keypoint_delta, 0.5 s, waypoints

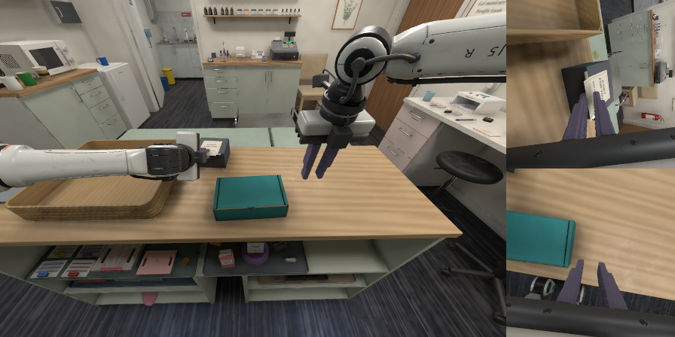R 152 294 318, -1 99 13, 100 0 7, 27. L -170 358 488, 5 55 84, 4 -84 55, 12. Base. Head 0 41. Camera 446, 0 66 75, 100 0 0

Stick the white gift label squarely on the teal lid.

R500500500 L500495501500504498501496503 B500500500 E500500
